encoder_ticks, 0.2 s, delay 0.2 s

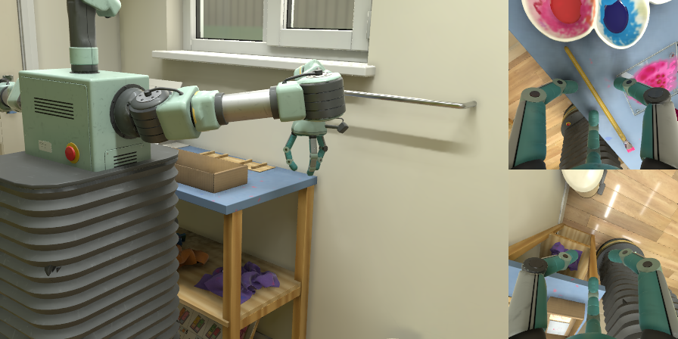R joints 115 68 -108 110 -117 112 18, 422 -393 124, 0 0 -100, -97 26 0, 52, tips 0 -35 147, 30 17 147, -29 17 147. L joints 58 77 -55 69 -124 98 -45, 446 636 15, 16 -3 -99, 98 -9 16, 60, tips 0 43 147, 30 -17 143, -33 -18 144. Torso joints 264. Base. Camera -788 -1073 483, 79 56 -26, 58 -81 2
3358,2827,814,3296,722,3326,2254,52,0,-35,147,30,17,147,-29,17,147,2704,2927,1423,2838,636,3168,1531,60,0,43,147,30,-17,143,-33,-18,144,264,0,0,2048

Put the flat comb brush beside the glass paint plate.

3359,2825,814,3295,722,3327,2254,52,0,-35,147,29,17,147,-29,17,147,2726,2930,1419,2841,622,3198,1520,103,0,45,146,58,-34,146,-57,-33,146,264,0,0,2048
